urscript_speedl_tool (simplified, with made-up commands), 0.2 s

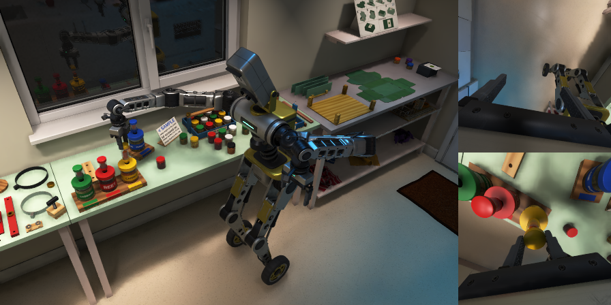R -502 1061 1403, 1 100 0, 24 0 97, 41. L 265 973 985, 0 100 0, -61 0 79, 110. Base. Camera 1307, 1 62 79, 100 -1 0

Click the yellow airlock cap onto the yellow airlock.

right: speedl(in_tool([0.003, -0.018, 0.044, 0.00, 0.00, 0.04]), a=5)
right: rq_move(182)
left: speedl(in_tool([0.000, 0.000, 0.000, 0.00, 0.00, 0.00]), a=5)
left: rq_move(0)
set_base([0.000, 0.000, 0.00])
